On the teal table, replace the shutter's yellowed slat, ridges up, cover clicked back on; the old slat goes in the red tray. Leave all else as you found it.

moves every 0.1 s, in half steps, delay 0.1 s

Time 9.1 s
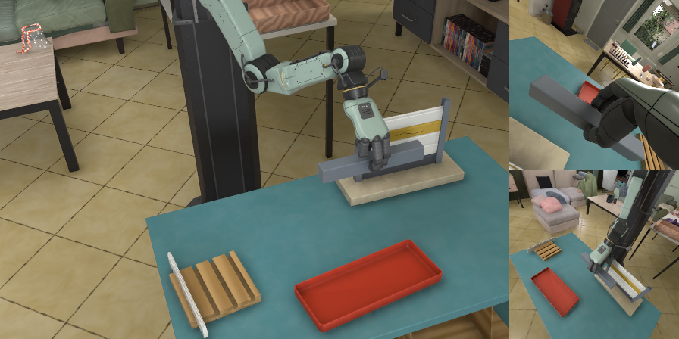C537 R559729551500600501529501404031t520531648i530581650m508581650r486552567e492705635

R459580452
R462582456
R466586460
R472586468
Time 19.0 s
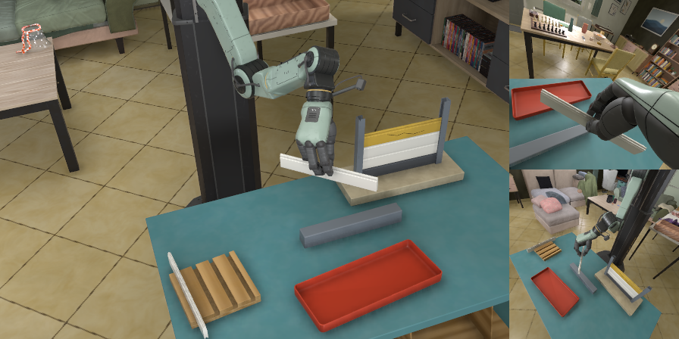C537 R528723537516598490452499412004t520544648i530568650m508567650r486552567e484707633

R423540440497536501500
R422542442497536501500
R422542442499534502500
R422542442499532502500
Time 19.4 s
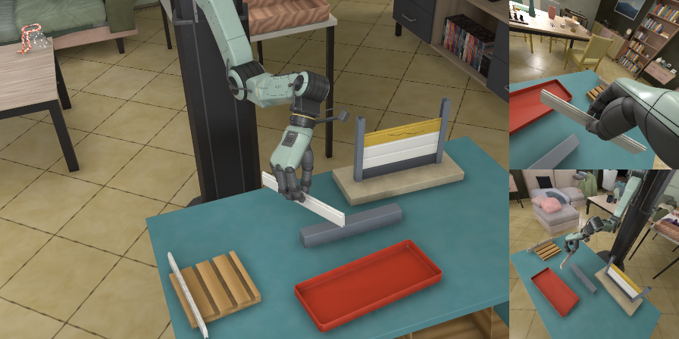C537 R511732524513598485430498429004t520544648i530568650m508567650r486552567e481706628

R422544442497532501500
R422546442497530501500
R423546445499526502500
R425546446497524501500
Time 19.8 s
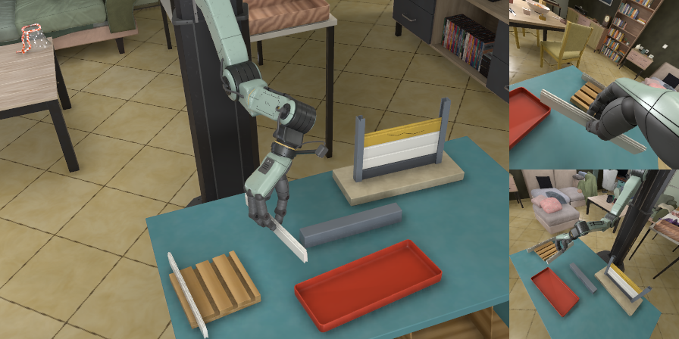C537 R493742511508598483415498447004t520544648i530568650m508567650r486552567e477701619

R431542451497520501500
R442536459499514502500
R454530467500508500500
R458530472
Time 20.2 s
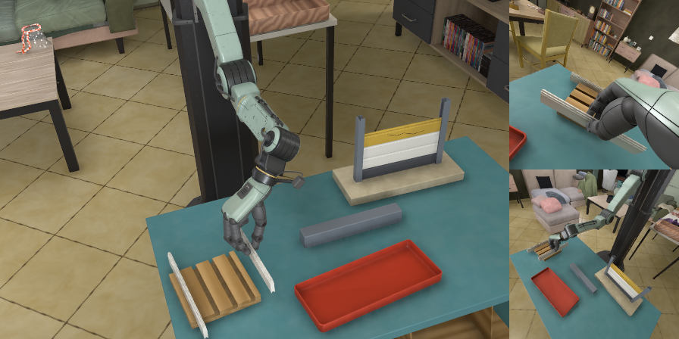C537 R478751501505598481409497458004t520544648i530568650m508567650r486552567e474695610

R465526476
R475520483
R487512491
hold
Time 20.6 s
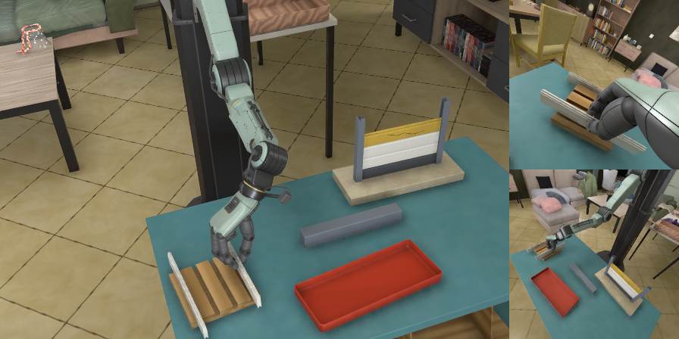C537 R471757496505598482409497459004t520544648i530568650m508567650r486552567e471691605

R500498500
hold
hold
hold
R503502499498498504500
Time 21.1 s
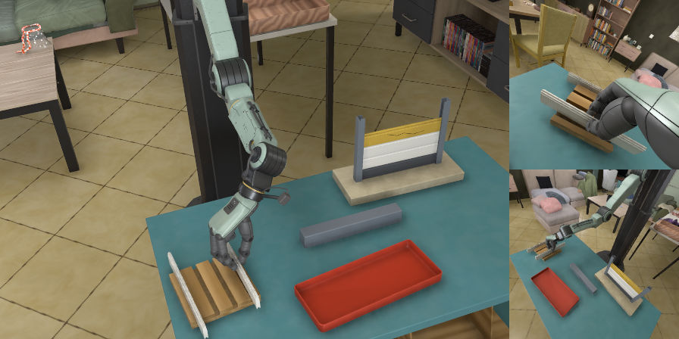C537 R471757496505598481409497459004t520544648i530568650m508567650r486552567e471691605

R504504497497494505500
R504508497
R501512498499496502500
R501514498
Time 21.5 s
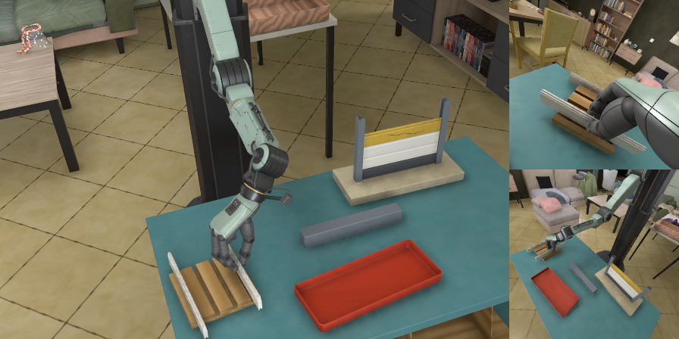C537 R472758495503598480410494457004t520544648i530568650m508567650r486552567e471691605

R500518500
R500518500
R500516500
R500508500
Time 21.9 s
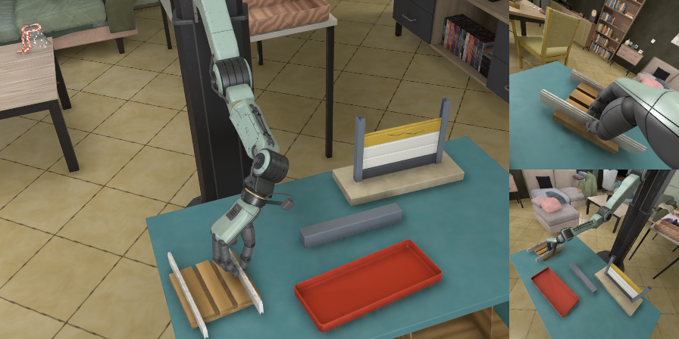C537 R472762495503598480411494456004t520544648i530568650m508567650r486552567e471690605

hold
hold
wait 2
Rt500510497i499495498m499494497
Rt500499500i500499500m500499500
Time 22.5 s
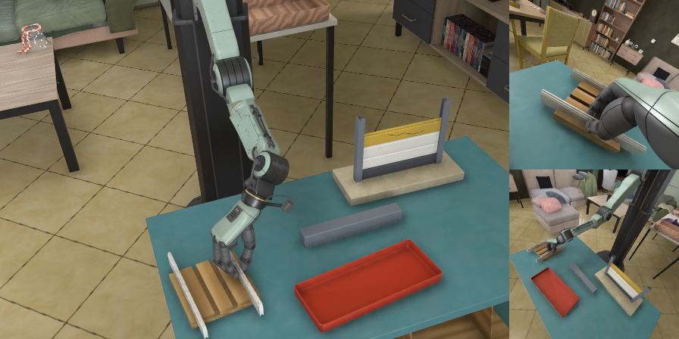C537 R472763495503598480411494456004t520544648i530568650m508567650r486552567e471690604

Ri500501500m500501500
Ri500501500
Rt500500499i500501500m500501500
Ri500501500m500501500
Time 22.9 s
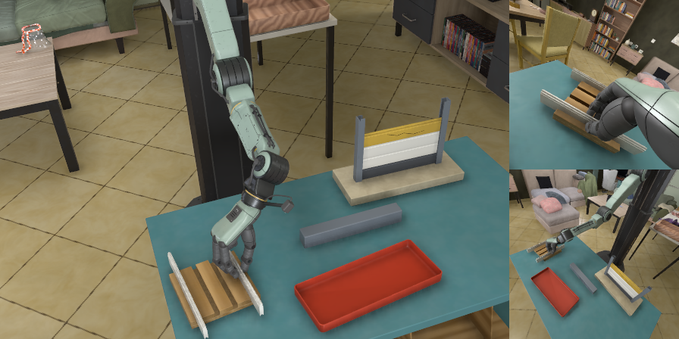C537 R472763495503598480411494456008t520542649i530569650m508568650r486552567e471690604

Rt500495500i500505500m500505500r500500501
Ri500505500m500506500r500498505
Rr501497508
Rt500499500i500501500m500502500r501497508
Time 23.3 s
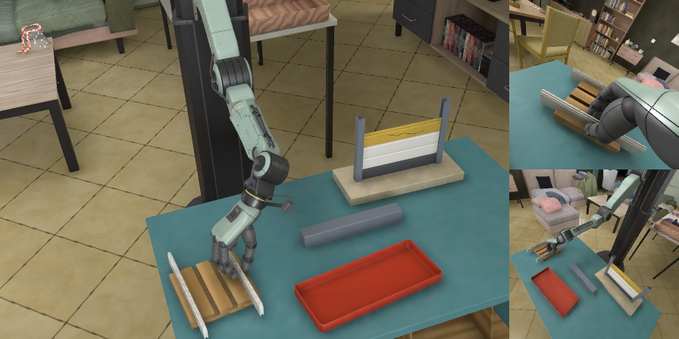C537 R472763495503598480411494456016t520538649i530574650m508573650r486550570e471690604

R500494500r500499506
R500482500r500500504
R500474500r500500503
R500470500
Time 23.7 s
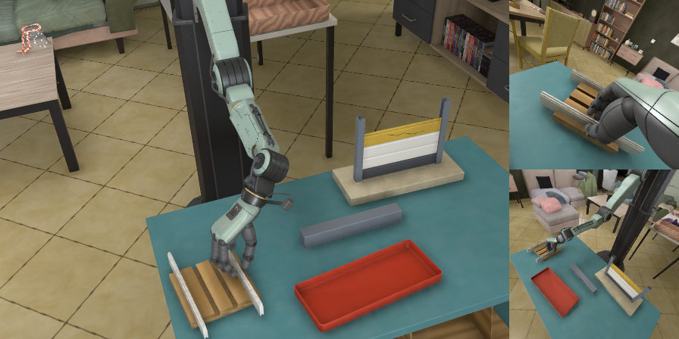C537 R472760495503598480411494456017t520538648i530574650m508574650r487549578e471691605

R505472503
R516476508
R528476515502496501500
R540472523502492501500
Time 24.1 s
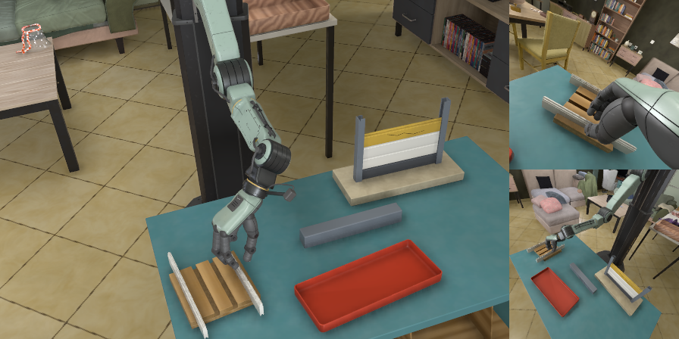C537 R474755497503598480411494455018t520538648i530574650m508574650r487548580e472692607

R556464531501488503500
R569458540501484503500
R579456547504478502500
R582458551504474502500
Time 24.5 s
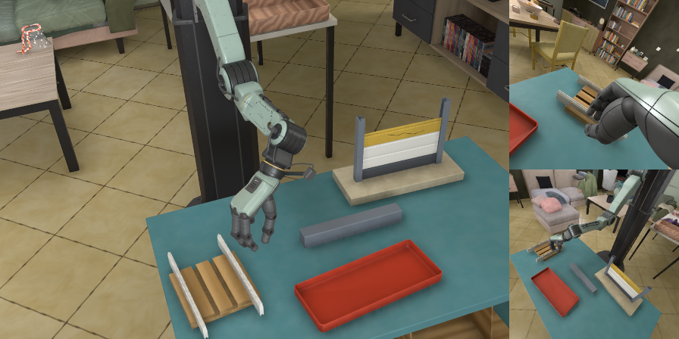C537 R487746504504598481416493446018t520538648i530574650m508574650r487548580e475697613

R584458552503472504500
R583460554504470505500
R584464554505468503500
R584466556505468503500
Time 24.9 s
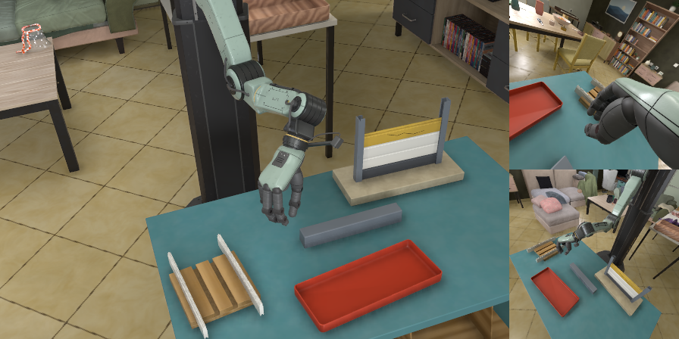C537 R505737516505599484430492429018t520538648i530574650m508574650r487548580e480702622

R581466557504466505500
R581468557504464505500
R583470558505464503500
R580472559505466503500
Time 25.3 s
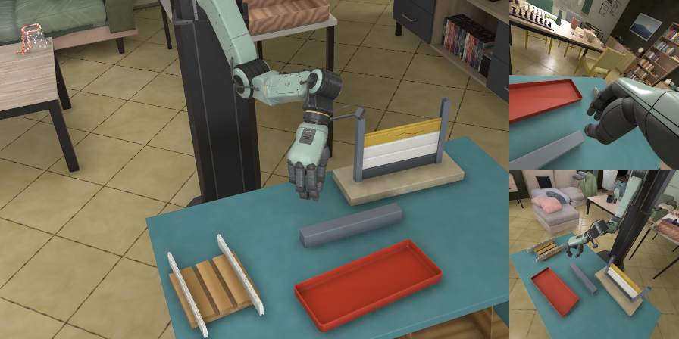C537 R524730529505599488451492413018t520538648i530574650m508574650r487548580e484705629

R579474561504466505500
R581476562504464505500
R582478564505464503500
R581480566505466503500
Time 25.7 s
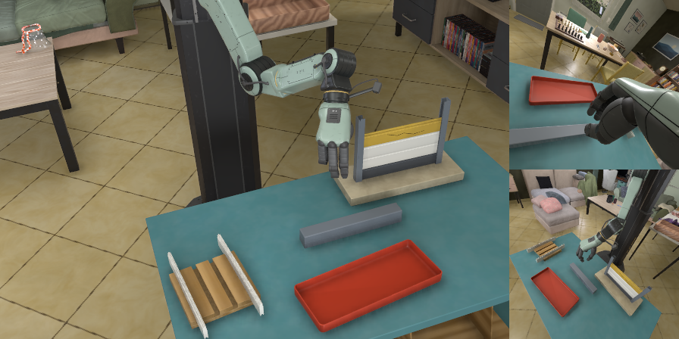C537 R542724543504600493477494403018t520538648i530574650m508574650r487548580e489706634

R580482568505466503500
R579484570505468503500
R578486571504470502500
R578490571503472504500
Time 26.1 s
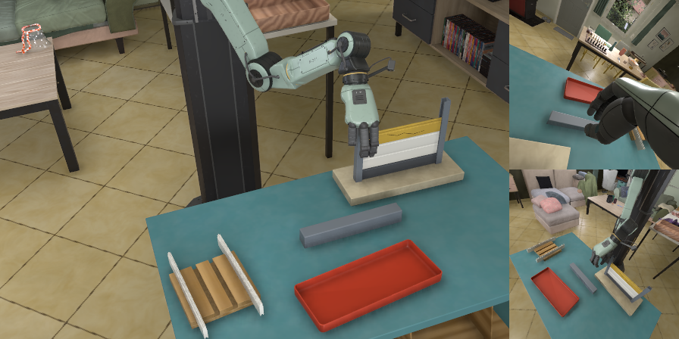C537 R559720558502600497502497400018t520538648i530574650m508574650r487548580e494705639

R575494572504474502500
R573498573504476502500
R564502569504482502500
R553504559502486501500
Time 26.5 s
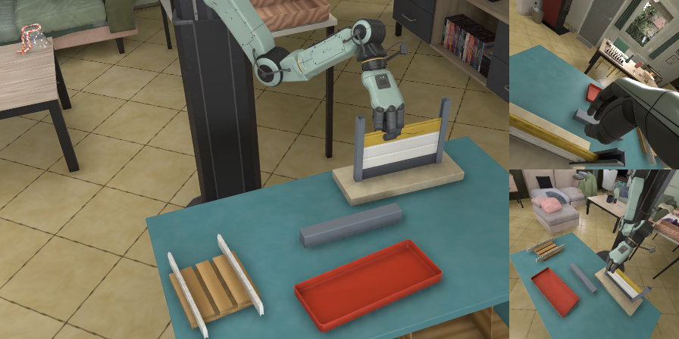C537 R575720574500600499521499402018t520538648i530574650m508574650r487548580e501704644

R542506546502490501500
R535508541
R529510535
R524514532501500498500
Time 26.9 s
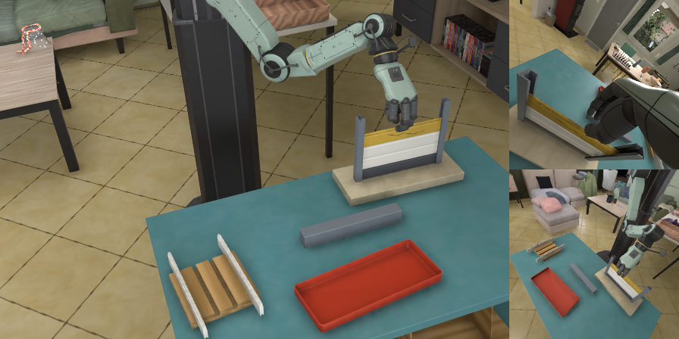C537 R585721585499600499526500403018t520538648i530574650m508574650r487548580e505703648

R517520524
R508528511
R502530501
R498528499
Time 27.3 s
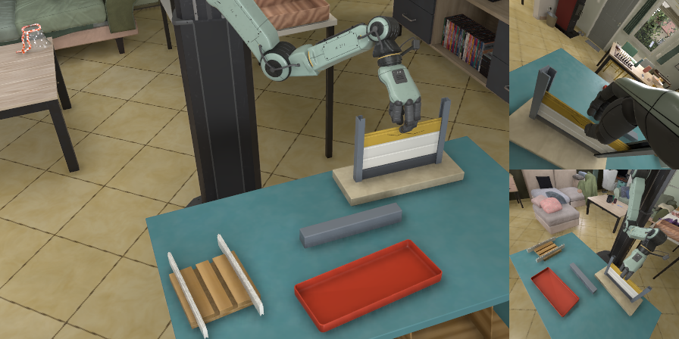C537 R588726589500600500526500403018t520538648i530574650m508574650r487548580e505704651

R498520499
hold
hold
hold
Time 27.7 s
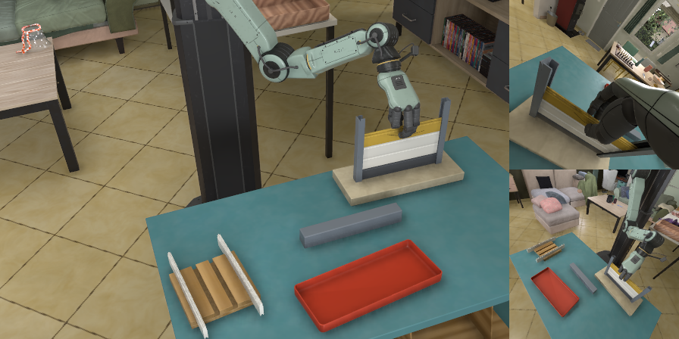C537 R588729589500600500526500403018t520538648i530574650m508574650r487548580e504705652

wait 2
Rt500503500i500497500m500496500
Rt500504500i500495500m500494500
Rt500504500
Rt500504500i500495500m500494500
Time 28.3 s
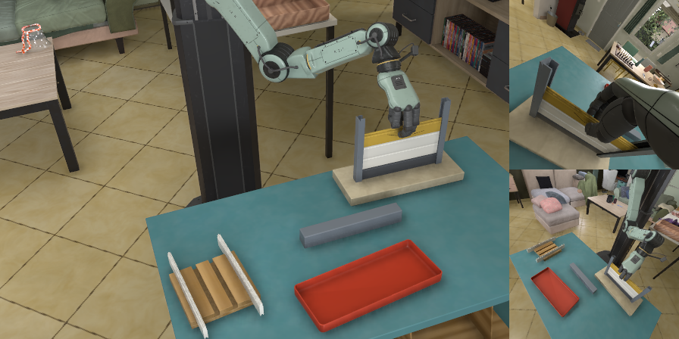C537 R588729589500600500526500403011t520541648i530571650m508570650r487548580e504705652

Rt500504500i500495500m500494500
Rt500499500i500495500m500499500
Rt500501500i500498500m500498499
Rt500510497i500496498m499495497r500500499
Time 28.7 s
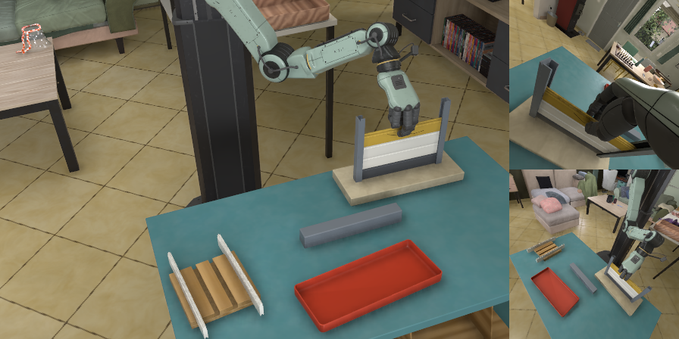C537 R587729589500600500526500403007t520541649i531567651m509567651r487548580e504705652

Rt501518494i499493497m499491496r500500496
Rt502523492i498490496m499489495
R500494500m499489495r500500496
R500484500r500500497
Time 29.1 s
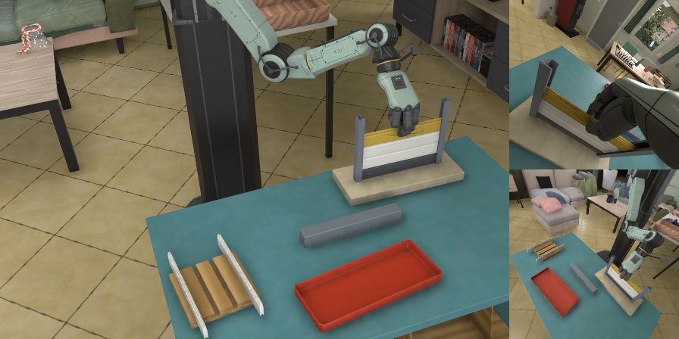C537 R587729589500600500526500403004t520543648i531566650m509566650r487548576e504705652

R500466500i498490496r500500497
R500450500r500501497
R500438500r500501497
R500434500
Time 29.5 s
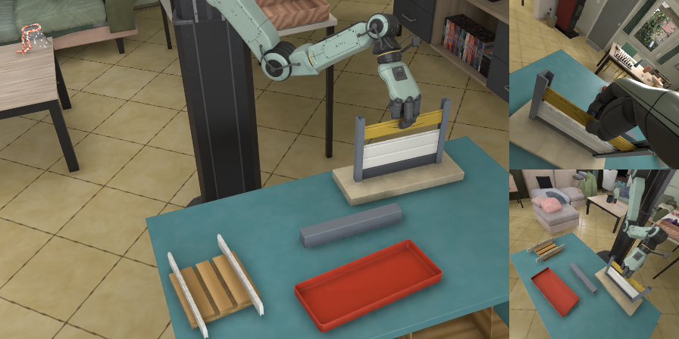C537 R588721589500600500526500403004t520543648i531566650m508566650r487549572e506703651

R500434500r500501497
R500434500
R499440502
R499450502r500501498
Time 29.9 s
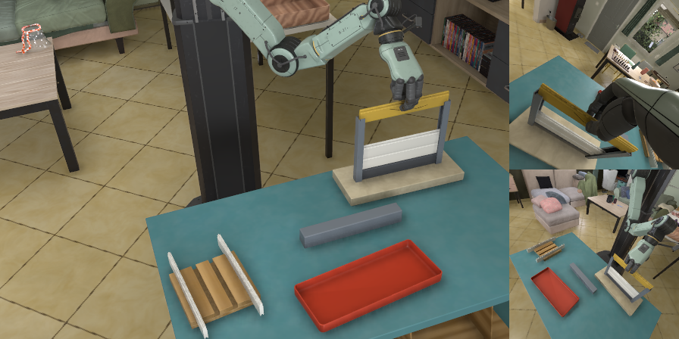C537 R588707589500600500526500403004t520543648i531566650m508566650r487550569e511699648

R498464495
R497482485
R493494470
R487504455496500498500
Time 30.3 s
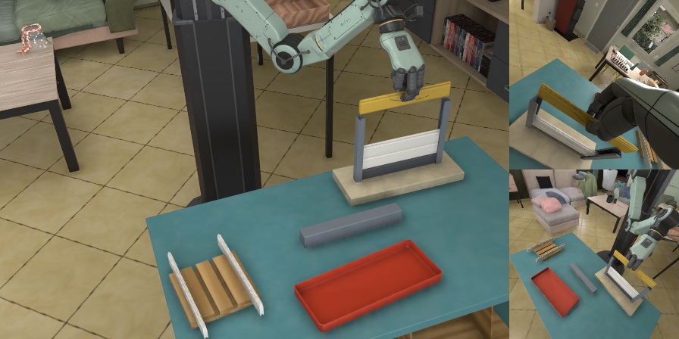C537 R587700587500600500526500404004t520543649i531566650m508566650r487551567e514695646

R481510436493498496500
R476514420490496497500
R472516409487496495500
R470520406485496494500
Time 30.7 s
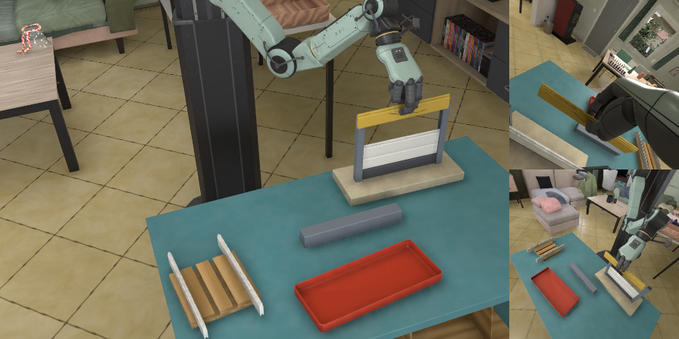C537 R583703571502600494528494404004t520543648i531566650m508566650r487551567e510696641

R468522405483496494500
R468520405481496493500
R468520405481494493500
R466522404480494492500
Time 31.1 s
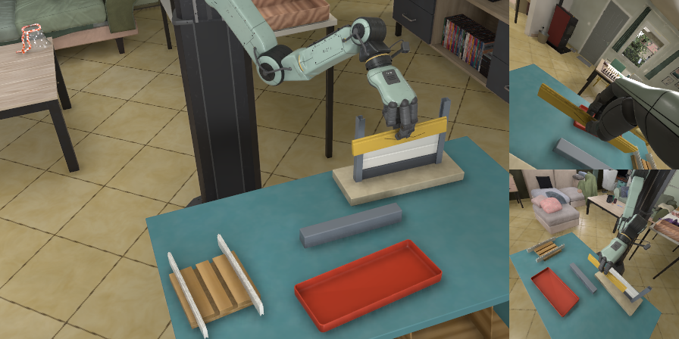C537 R577707550506598482531481407004t520543648i531566650m508566650r487551567e503699635

R465522406480494492500
R465522406480494492500
R467520407480494492500
R467522407480494492500
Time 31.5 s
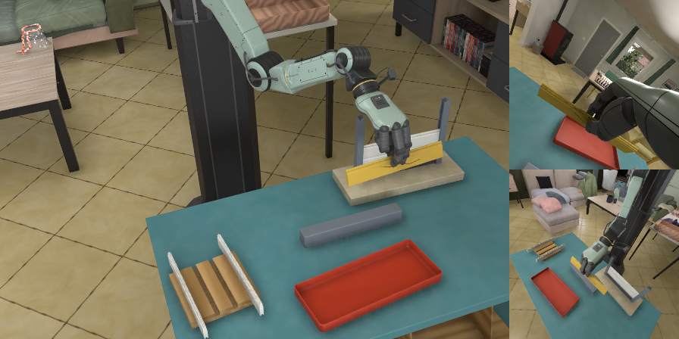C537 R569712528512594469534467412004t520543648i531566650m508566650r487551567e495700630

R465522406480496492500
R463522405481496493500
R462522407483496494500
R464522408484496492500
